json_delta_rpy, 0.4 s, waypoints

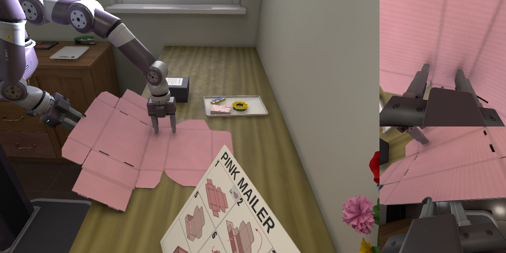R 341 -15 880, 56 32 -76, 10 -94 -32, 30. L 602 84 804, 7 -1 -100, -100 -1 -7, 55. Base. Camera 748 -731 1383, -6 82 -57, 100 6 -1

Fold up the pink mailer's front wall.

{"right": {"position": {"x": -32.7, "y": 20.4, "z": -84.0}, "rotation": {"roll": 0.4, "pitch": 6.6, "yaw": 1.3}}, "left": {"position": {"x": -54.2, "y": -15.5, "z": 50.1}, "rotation": {"roll": 0.0, "pitch": 2.0, "yaw": 0.5}}}
